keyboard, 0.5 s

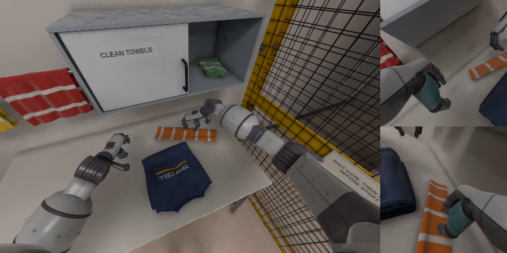R 5 686 642, -5 100 2, -94 -6 35, 38, tips 22 30 152, 30 87 154, 6 91 154. L -343 600 421, -6 90 43, 10 43 -89, 45, tips 21 -25 153, 30 -91 154, 6 -90 155. Base. Head 0 46. Camera 763, 0 72 69, 100 0 0

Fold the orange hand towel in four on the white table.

R> d33 r10 s9 i1 e17 j3 z7 thumb 0 -6 1 index 0 2 1 middle 0 0 1 L> d40 f23 w65 k4 e3
